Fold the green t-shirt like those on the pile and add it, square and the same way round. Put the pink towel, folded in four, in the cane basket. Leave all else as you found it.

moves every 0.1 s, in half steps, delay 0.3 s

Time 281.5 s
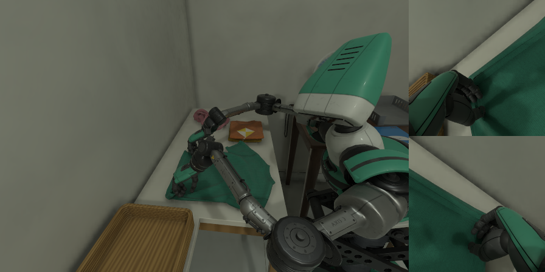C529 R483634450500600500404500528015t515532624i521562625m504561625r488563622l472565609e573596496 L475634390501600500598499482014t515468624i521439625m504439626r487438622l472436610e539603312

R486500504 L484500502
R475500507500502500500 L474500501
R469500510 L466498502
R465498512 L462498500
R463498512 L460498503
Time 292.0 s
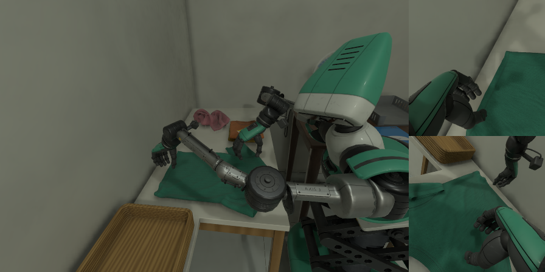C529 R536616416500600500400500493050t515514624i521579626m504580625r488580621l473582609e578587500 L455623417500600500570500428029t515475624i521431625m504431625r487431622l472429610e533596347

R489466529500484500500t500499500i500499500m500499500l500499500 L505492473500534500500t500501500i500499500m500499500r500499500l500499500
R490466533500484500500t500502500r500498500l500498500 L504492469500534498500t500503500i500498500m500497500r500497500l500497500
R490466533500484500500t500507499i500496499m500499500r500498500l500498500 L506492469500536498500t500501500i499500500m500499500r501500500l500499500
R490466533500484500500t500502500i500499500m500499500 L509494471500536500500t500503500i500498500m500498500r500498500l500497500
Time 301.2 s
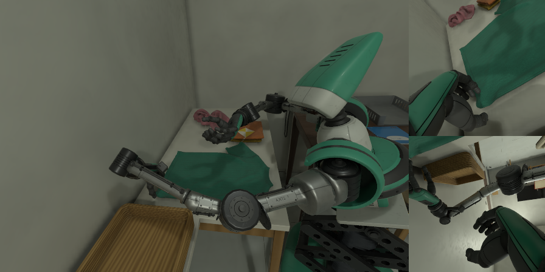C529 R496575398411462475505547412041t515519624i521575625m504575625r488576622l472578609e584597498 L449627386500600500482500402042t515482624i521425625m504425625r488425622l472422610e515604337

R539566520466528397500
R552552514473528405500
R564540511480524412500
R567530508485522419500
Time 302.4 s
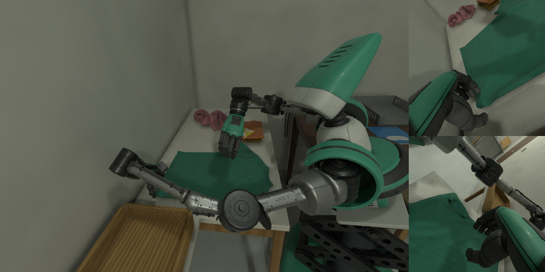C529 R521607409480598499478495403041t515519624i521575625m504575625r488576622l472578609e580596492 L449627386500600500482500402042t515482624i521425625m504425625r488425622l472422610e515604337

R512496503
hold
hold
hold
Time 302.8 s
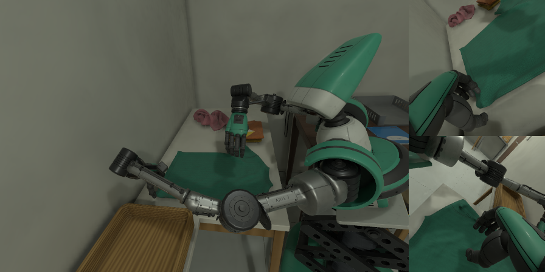C529 R528606410498600500474499403041t515519624i521575625m504575625r488576622l472578609e580595491 L449627386500600500482500402042t515482624i521425625m504425625r488425622l472422610e515604337

R500506482
R500512462r500499500l500499500
R499520440i500499500
R500524428 L500502498
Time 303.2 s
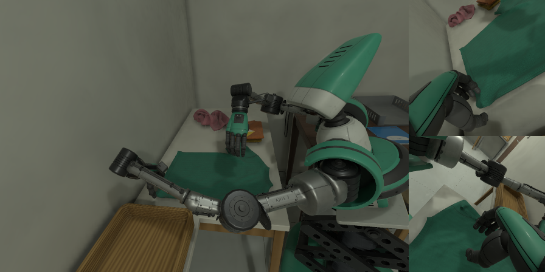C529 R529606410500600500473500404041t515519624i521575625m504575625r488576622l472578609e580595491 L449627386500600500482500402042t515482624i521425625m504425625r488425622l472422610e515604337

R499530422 L502504500
R499534424500500500500i500501500e481492456 L502506500
R500536432i500500501e488476465 L502506500
R501536441500500500500e493464475 L502506500
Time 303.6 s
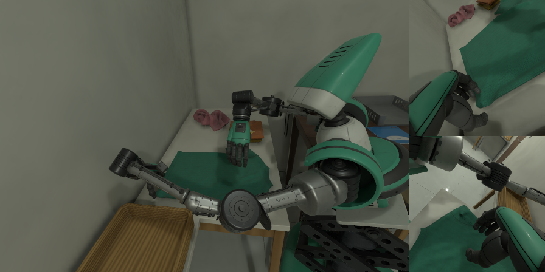C529 R528610397500600500474500404041t515519624i521575625m504575625r488575622l472577609e576596485 L448627386500600500482500402042t515482624i521425625m504425625r488425622l472422610e515604337

R500540452i500499500e496470480 L502508500
R500542462e496478482 L500510500
R500542468e498482486 L500510500
R503548473e499486490 L504514500
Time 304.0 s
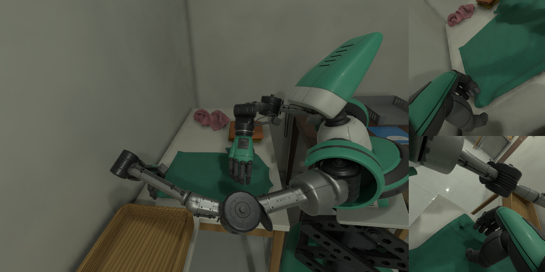C529 R528618384500600501474501404041t515519624i521575626m504575625r488575622l472577609e573592478 L449629385500600500482500402042t515482624i521425625m504425625r488425622l472422610e515604336

R504548479e499488490 L502516502
R502546486e497500492 L502518502
R501536492e498508496 L502516502
R502530498e498512502 L502514500
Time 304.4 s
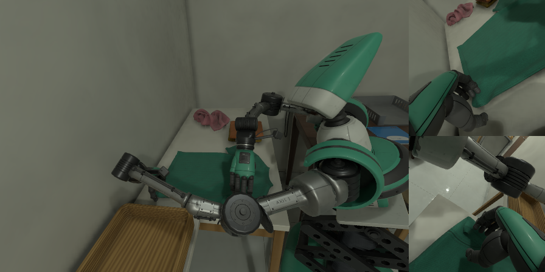C529 R528627378500600501474501404041t515519624i521574625m504575625r488575622l472577609e573588474 L449631386500600500482500402042t515482624i521425625m504425625r488425622l472422610e515605335

R500518500 L500508500
R500512500 L500506500m500501500
R500506500
hold
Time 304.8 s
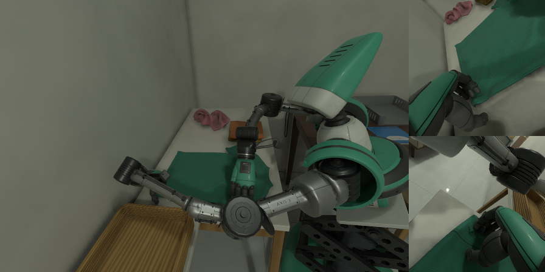C529 R528634376500600500474500403041t515519624i521574625m504575625r488575622l472577609e572588474 L449635386500600500482500402042t515482624i521425625m504425625r488425622l472422610e516607335

Rm500500501
Lt500499500
Ri501501500
Ri501501501 Lr500505500l500504500
R500506500 L500502498t501494500i500502500m500502500r500506500l500506500
R500506498i500502501 Lt500498500i500501500r500502500l500500499
R499506494 Lt500496500i500504500m500505500r500502500l500503500
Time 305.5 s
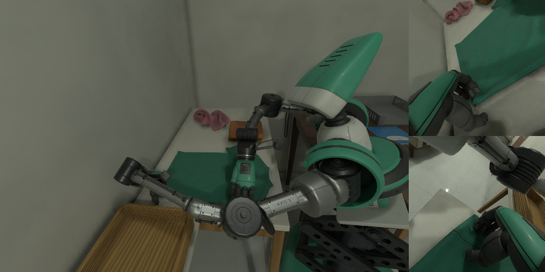C529 R528635376500600499474499404040t515519624i521574625m504574625r488575622l472577609e572589474 L449635386500600500482500402041t515481624i521425625m504425625r488425622l472422610e516607334

R499506490 Lt500496500i500504500m500505500r500503500l500504500
R498506486 L498502496m500505500
R498506484i501504500 Lt500496500i500504500m500505500r500505500l501505500
R498506484m500502501 Lt500496500i500504500m500505500
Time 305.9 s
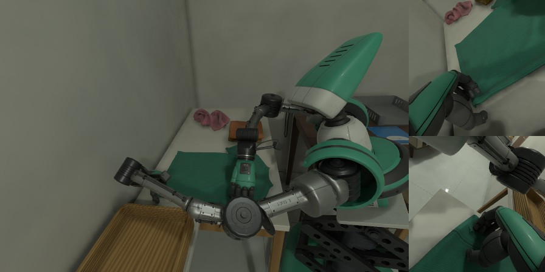C529 R528635376499600499474499404040t515519624i521573626m504574625r488575622l472577609e572589474 L449635386500600500482500402036t515478624i521427625m504427625r488429622l472425609e516607334

R496506484 L500502498t500496500i500504500m500505500r500505500l500505500
R496506482i500505500m499503501 Lt500496500i500504500m500505500
R498506482 L500502496t500496500i500504500m500505500r500505500l500505500
R498506484m499504501 Lt500496500i500504500m500505500
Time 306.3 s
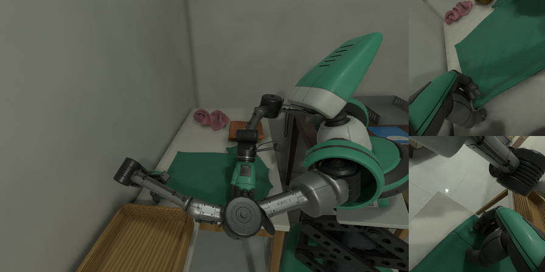C529 R528635373500600499474499404039t515519624i521573625m504573625r488575622l472577609e571589471 L449635386500600500482500402026t515473624i521432625m504433625r488434622l473432609e516607334

R496506486i500504501 Lt500496500i500504500m500505500r500505500l500505500
R496506486 Lt500496500i500504500m500504500
R499506490 L498502498t500496500i500504500m500505500r500505500l500506500
R499506492m500504502 Lt500496500i500504500m500505500r500505500l500506500
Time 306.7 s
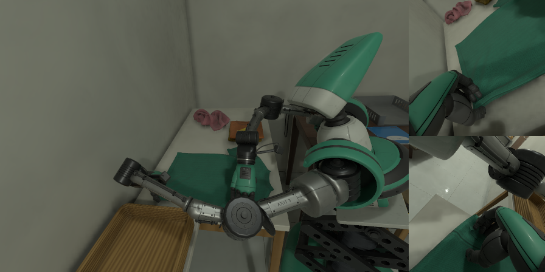C529 R527635370500600500474499404041t515519624i521575625m504573625r488575622l472577609e571589468 L449635385500600500482500402015t515468624i521437625m504439625r488439622l472437609e516607334

R499504494 Lt500495500i500504500m500505500r500505500l500506500
R500502496m501503502 L500502498t499495500i500504500m500505500r500505500l500506500
R500500496t500501500i500501500m501500500r500496500l500496500 Lt499495500i500504500m500505500r500505500l500506500
R500498496t500507499i500496499m500498499r500494500l500494500 Lt499494500i500504500m500505500r500505500
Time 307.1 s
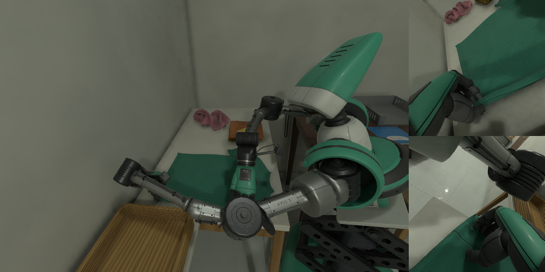C529 R527635368500600499474499404041t515519624i521575625m503574625r488575622l472577609e570590466 L449635385500600500482500402006t516464624i521442625m504444625r488445622l472443610e516607334

R500498496t501514498i500492499m500496499 Lt500493499i500505500m500506499r500504500
R500500496t501517497i500490499m500495499 Lt500492499i500506499
R500500496t501514497i500492499m500495499r500498500l500498500 Lt500497499i500507499m501502499
Rt501510498i500493499m500494499r500496500l500496500 Lt500492498i500504499m501503499
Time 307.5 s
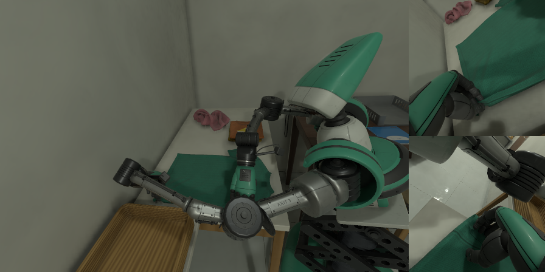C529 R527634368500600500474500404040t515520624i521575625m504574625r488572622l472574609e570589466 L449635385500600500482500402000t515461625i521445626m504448626r488451622l472450610e516607334

R500500498t499494503i500500501m500497501r500495500l500495500 Lt500485495i499508497m501505498
R500500496t499493503i500499501m500497501l500495500 Lt501478492i499510496m501507497
Rt499495503i500499501m500497501r500495500l500495500 Lt501477491i499511495
R498500496t500501501i500497500m500496500r500496500l500496500
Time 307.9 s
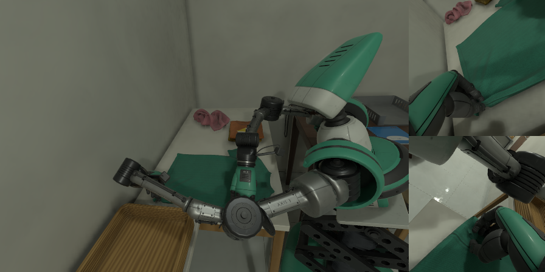C529 R527634367500600500474500404014t516537621i521565624m504568624r488568622l472570609e570589465 L449635385500600500482500402000t516462626i521447626m504449626r488453622l472451610e516607334

Rt500503500i500496500m500495500r500495500l500495500
R500500496t500504500i500496500m500495500r500496500l500496500
Rt500504500i500496500m500495500r500495500l500495500
R500500496t500504500i500496500m500495500r500495500l500495500
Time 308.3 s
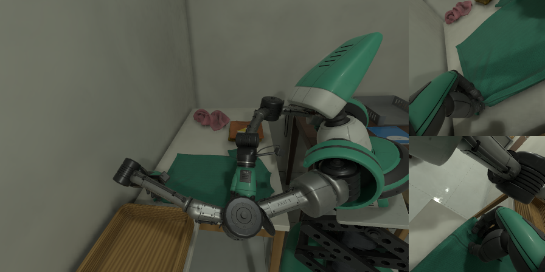C529 R527634366500600500474500404017t515532624i521563625m504564625r488562622l472564609e570589464 L449635385499600500482500402000t516460626i521447626m504450626r488453622l472451610e516607334

Rt500504500i500496500m500495500r500495500l500495500
Rt500504500i500496500m500495500r500495500l501495500
Rt500504500i500496500m500495500r500495500l501495500
Rt500504500i500496500m500495500r500495500l500495500
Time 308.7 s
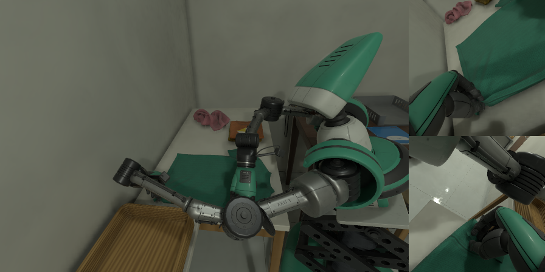C529 R527634366500600500474500404007t515536624i521558625m504559625r488556622l472558609e570589464 L449635385499600500482500402000t516460626i521447626m504450626r488453622l472451610e516607334

Rt500505500i500495500m500495500r500495500l500495500
Rt499505500i500495500m500494500
Rt499505500i500495500
Rt500505499i500497499m500498499
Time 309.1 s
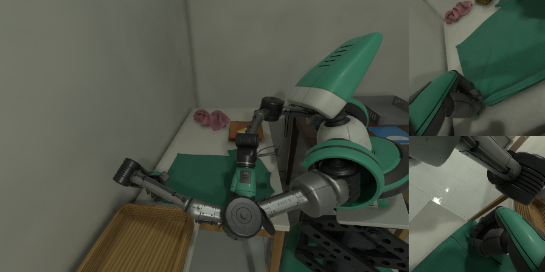C529 R526634366500600500474500404000t516540625i521554625m504553626r488550622l472552609e570589463 L449635385499600500482500402000t516460626i521447626m504450626r488453622l472451610e516607334

Rt501511496i499493498m500496498
Rt502520493i499489496m501493497
R500494500t502522492i499487495m501492497 L500498500
R498486502498500500500e502492504 L500492502498500500500
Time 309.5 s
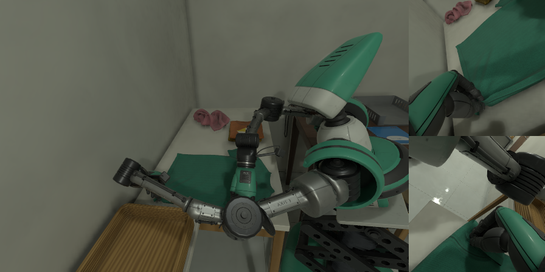C529 R527634366500600500474500404000t515541626i521551626m504549626r488547622l472549609e570589463 L449635385499600500482500402000t516460626i521447626m504450626r488453622l472451610e516607334

R498476504494500501500e503488510 L500482504496500500500
R501470506492500501500e506482513 L502474504494500501500
R501472506494500501500e505480509 L502474504494500501500
R498476504e507478507 L500478504494500501500
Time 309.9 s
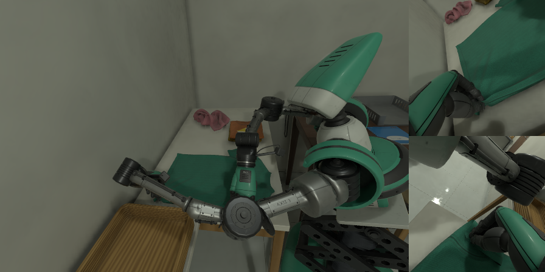C529 R526633366500600500474500404000t515546625i523552626m504547626r488547622l472549609e570589464 L449634385500600499482499402000t516460626i521446626m504450626r488453622l472451610e516607334

R500488502498500500500e502488502 L502490502
Rt500497499i498499499m500503499r500504500l500504500 L500496500
hold
hold
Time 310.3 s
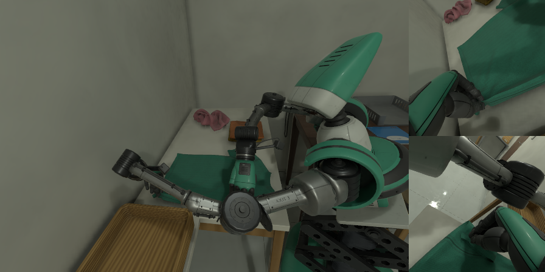C529 R526628367499600496474496404000t515546625i523552626m504547626r488547622l472549609e571585466 L449630385499600495482495402000t516460626i521446626m504450626r488453622l472451610e515604336

Rt500505499i499495499m500501500
hold
hold
Rt501503499i500497499 Le501490494
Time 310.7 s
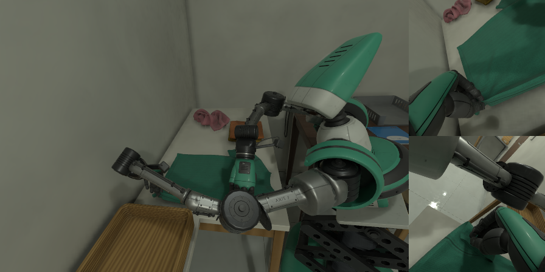C529 R526627367499600495474495404000t515542624i521553626m504549625r488551622l472552609e571584466 L449629385499600495482495402000t516460626i521446626m504450626r488453622l472451610e515604337

Rt500501499i500498499 Le505480487
Le504474485
Rt500502499i500497499 L502500500e505474487
Rt500504499 L502500502e505474489
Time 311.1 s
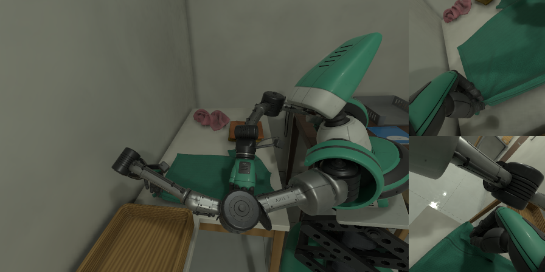C529 R526627367499600495474495404000t515543625i521552626m504550625r488551622l472553609e571584466 L449629386499600495482495402000t516460626i521446626m504450626r488453622l472451610e515604336

Le505472491
Le503474494
Rt500503499 Le505474493
Le504474496
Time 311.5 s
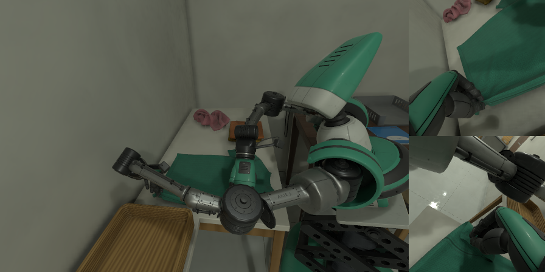C529 R526627367499600495474495404000t515543624i522552626m504550625r488551622l472553609e571584466 L449629386499600495482495402000t516460626i521446626m504450626r488453622l472451610e516598334

Rt500502499 L500500500e504472498
Le504476500
Rt500503499
hold
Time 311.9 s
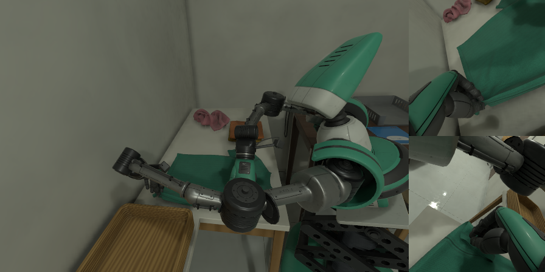C529 R526627367499600495474495404000t515543624i522552626m504550625r488551622l472553609e571584466 L449629386499600495482495402000t516460626i521446626m504450626r488453622l472451610e516593333

hold
hold
hold
hold
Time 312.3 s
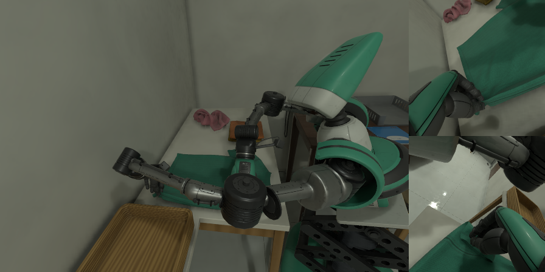C529 R526627367499600495474495404000t515543624i522552626m504550625r488551622l472553609e571584466 L449629386499600495482495402000t516460626i521446626m504450626r488453622l472451610e517590333

R499500494t500502499i499498499l500501500
R497500488502500500500t500500499i499499499m500501500r500501500l500502500
R496500482504500500500t500493500i500509501m500508500r500507500l499507500
R495500478504500500500t500496500i500502500m500504500r500503500l500503500
R493502477504500500500t500492500i500506499m500508500r500508500l500506500
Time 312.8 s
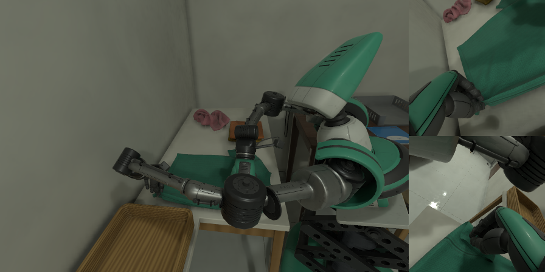C529 R526627367499600495474495404000t515543624i522552626m504550625r488551622l472553609e571584466 L449629386499600495482495402000t516460626i521446626m504450626r488453622l472451610e517590333

R493504479504500500500t501498500i500500499m500502500r500503500l501502500
R493506479504500500500t501493500i500507499m500507500r500508500l500507500
R496510480504500500500t500497500i500503500m500503500r500503500l500503500
R494518483504500500500t500492500i500508500m500508500r500507500l500508500
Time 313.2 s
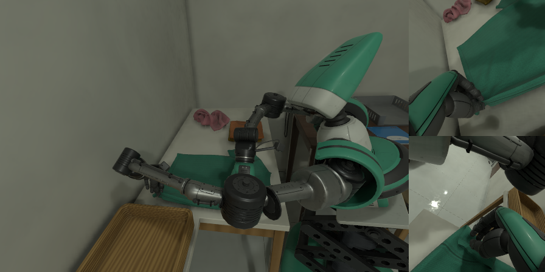C529 R525627363500600498474498404003t514538624i521556626m504556625r488556622l472558609e570584460 L449629386499600495482495402000t516460626i521446626m504450626r488453622l472451610e517590333

R496526484504500500500t500490500i500510500m500510500r500509500l500509500
R497526490l500509500
R500522496
R500516500
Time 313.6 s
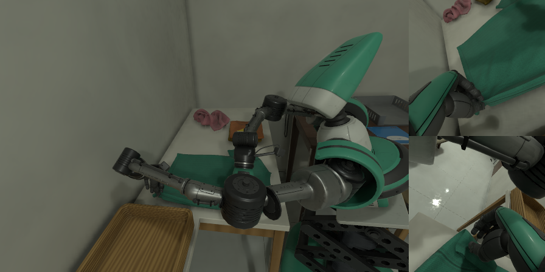C529 R524630359500600501474501403015t515532624i521562625m504562625r488562622l472564609e570585454 L449629386499600495482495402000t516460626i521446626m504450626r488453622l472451610e517590333

R502512500t500502500i500498500m500498500r500498500l500498500
R502506502t500505500i500499500m500499500r500495500l500495500
R502504504t501509499i499497500m500498500
R501504506t501504500i500497500m500496500
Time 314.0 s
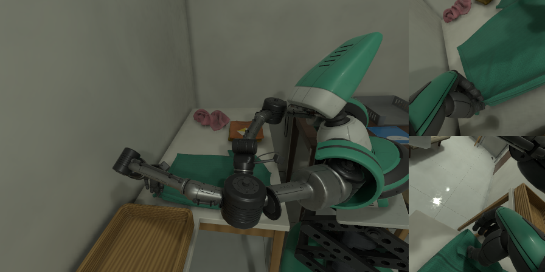C529 R523635358501600502474502403032t515524624i521571625m504570625r488571622l472572609e569587453 L449629386499600495482495402000t516460626i521446626m504450626r488453622l472451610e517590333

R501504506t501503500i500496500r500496500l500497500
R501504506t500502500i500496500m500495500e501494506
R501504506t500502501i500496500m500495500r500495500l500495500
R503504506i500496500
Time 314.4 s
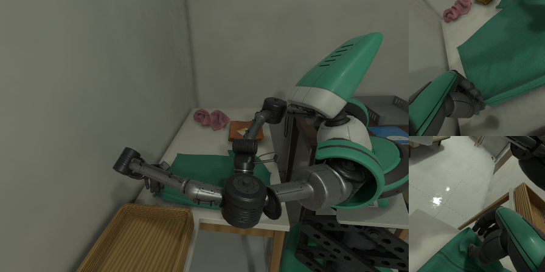C529 R523635358500600502474502404024t515529624i521568625m504568625r488566622l472568609e569587453 L449629386499600495482495402000t516460626i521446626m504450626r488453622l472451610e517590333

R503504506t500501501i500496500m500495500r500495500l500495500
R501504506t500502500i500496500m500495500
R501504508t500502500i500496500m500495500r500495500l501495500
R501504508t500502501i500496500m500495500r500494500l501494500
